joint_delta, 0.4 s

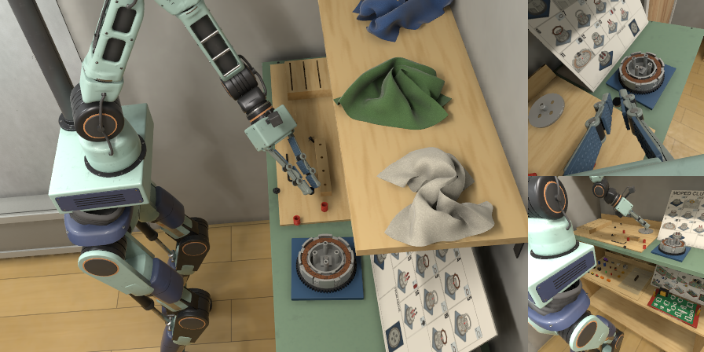R joints -13 24 -6 137 -102 41 -28, 478 -130 991, 46 -62 -64, -77 -64 6, 15. Torso joints 399. Base. Camera 413 -1010 2109, -2 63 -77, 99 -8 -9

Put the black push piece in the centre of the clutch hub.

R656508438458300361541495 B500500500
